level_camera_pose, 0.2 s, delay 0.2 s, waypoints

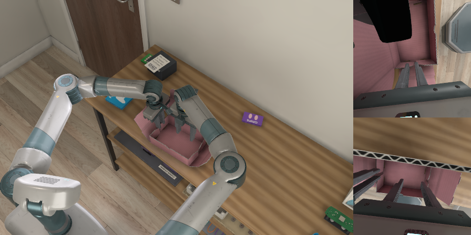R 27 1247 811, 1 100 0, 82 -1 -58, 60. L -86 1289 897, 6 99 8, -57 11 -81, 19. Base. Camera 1362, -1 81 59, 100 1 0
R507812453501600500582499442060 L478822474506599508443511419019 B500500500

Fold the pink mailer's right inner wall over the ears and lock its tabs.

R527802438502600499581498441050 L478825475505600507443509418020 B500500499
